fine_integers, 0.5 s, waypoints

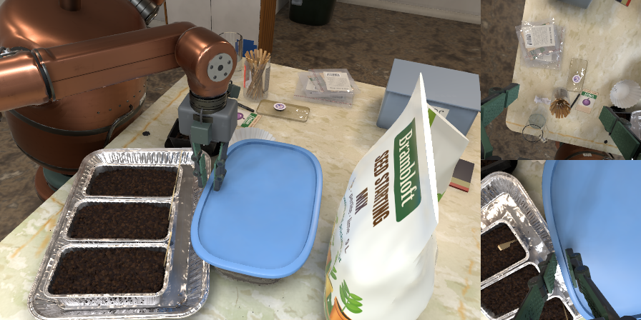R 629 -253 133, -1 0 -100, 99 15 -1, 22. L 642 315 331, 0 0 -100, 0 -100 0, 138. Camera 893 -755 678, -28 70 -66, 92 39 3
62872,-25297,13313,-20453,-23746,163,2169,64177,31503,33116,31413,-2,-18,13800

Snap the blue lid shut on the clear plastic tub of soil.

62923,-25285,14176,-20453,-23746,158,2327,64185,31496,33104,31411,-1,-15,13799
